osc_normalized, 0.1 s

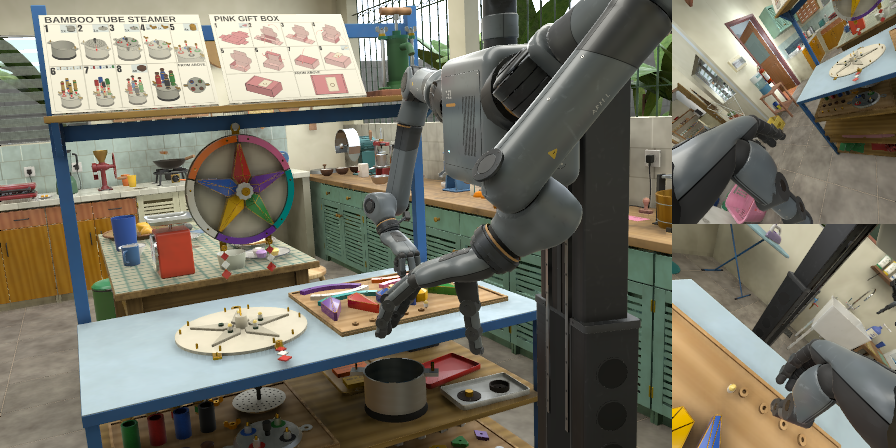R 142 -456 923, 1 -1 -100, -35 94 -1, 20, tips 16 28 123, 25 65 125, 6 65 124, -13 41 67. L 300 368 1083, 18 -10 -98, -86 47 -20, 96, tips 17 13 122, 29 -106 123, 6 -107 125, -18 -107 121. Base. Camera 504 1133 1381, -11 -98 -18, -99 12 -7

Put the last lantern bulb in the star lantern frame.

[-0.088, -0.039, -0.044, 0.002, 0.001, 0.063, 0.57, 0.000, 0.000, 0.000, 0.000, 0.000, 0.000, 0.000, 0.000, 0.000, 0.000, 0.000, 0.000, 0.000, 0.000, 0.000, 0.000, 0.000, 0.000, -1.00, 0.000, 0.000, 0.000, 0.000, 0.000, 0.000, 0.000, 0.000, 0.000, 0.000, 0.000, 0.000, 0.000, 0.000, 0.000]
